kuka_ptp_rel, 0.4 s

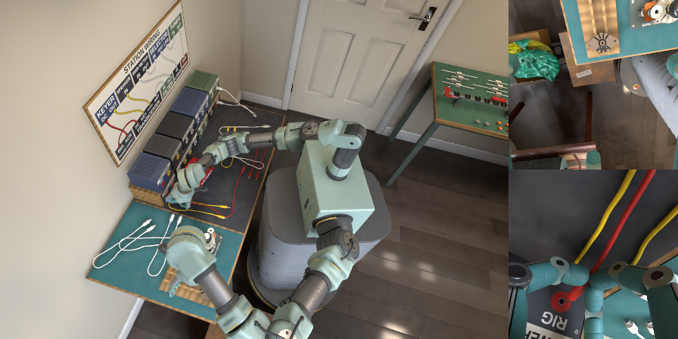R joints 61 19 -59 92 92 -133 32, 587 -114 20, 30 -11 -95, 30 95 -2, 3, tips 0 -13 133, 4 3 133, -8 5 132. L joints 121 49 -93 97 -118 136 -89, 458 283 310, 0 0 -100, 0 -100 0, 142, tips 0 82 147, 71 -41 147, -71 -41 147. Torso joints 261. Base. Camera 359 513 1190, -7 -56 -83, -100 6 5

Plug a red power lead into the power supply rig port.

R: PTP_REL {A1 0.22, A2 0.66, A3 0.46, A4 -0.25, A5 0.11, A6 0.29, A7 -1.09}
R: GRIP(0.0)
